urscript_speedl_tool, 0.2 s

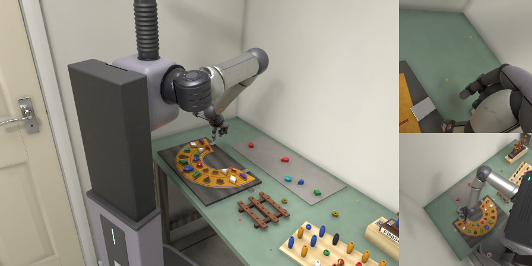R 92 701 1227, -11 99 9, 66 0 75, 21, tips 13 16 104, 13 63 105, 5 37 62, -8 34 55. Base. Camera 1527, 1 49 87, 100 -1 0

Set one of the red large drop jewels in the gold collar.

speedl(in_tool([-0.165, 0.228, -0.013, -0.09, -0.27, 1.35]), a=5)
rq_move(190)
set_thumb([0.000, 0.000, 0.000])
set_index([0.000, 0.000, 0.000])
set_middle([0.000, 0.000, 0.000])
set_ring([0.000, 0.000, 0.000])
set_base([0.000, 0.000, 0.00])
